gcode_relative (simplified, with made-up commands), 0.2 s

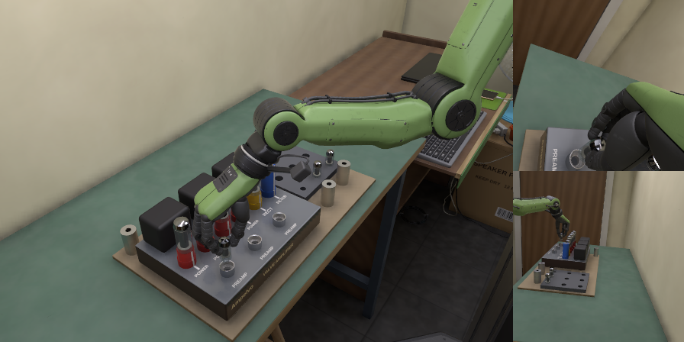R 582 -85 137, 0 0 -100, 98 18 0, 13, tips 15 33 124, 24 60 125, 6 60 125, -11 43 56. Base. Camera 635 435 653, -17 -80 -58, -98 21 -1

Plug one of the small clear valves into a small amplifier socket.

G91 G1 X-0.6 Y0.3 Z-6.0 A0.0 B0.1 C0.6 S0.0
M100 (thumb) 1.0 2.3 -1.7
M100 (index) -0.4 -1.4 -0.7
